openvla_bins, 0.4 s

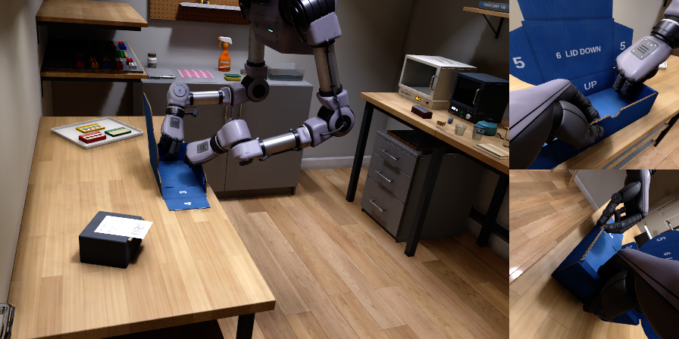R -302 -50 1628, -39 85 36, 31 49 -82, 7, tips 14 32 125, 21 54 123, 5 54 123, -12 43 52, -28 40 51. L -193 -21 1524, -19 53 83, 98 5 19, 0, tips 16 -39 124, 21 -52 125, 5 -49 123, -12 -43 55, -28 -41 51. Base. Camera 1485, 11 -91 -40

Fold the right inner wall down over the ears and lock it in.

129 125 127 128 128 128 24 128 124 129 128 130 129 128 130 129 128 128 128 128 128 128 128 128 128 128 128 128 0 128 128 128 128 128 128 128 128 128 128 128 128 128 128 128 128 128 128
